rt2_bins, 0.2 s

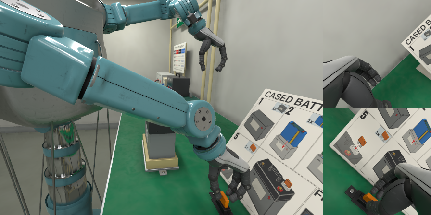R 590 -60 45, -1 -1 -100, 87 49 -1, 15, tips 15 32 125, 21 62 126, 4 62 125. L 507 241 322, 0 0 -100, -88 -47 0, 45, tips 15 -17 124, 21 -77 125, 4 -77 126. Base. Camera 561 -426 345, -33 90 -27, 94 35 2

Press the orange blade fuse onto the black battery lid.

0 128 128 123 128 128 128 240 128 130 128 128 125 128 128 126 128 128 128 128 128 128 128 138 128 128 128 128 128 128 128 128 128 128 128 128
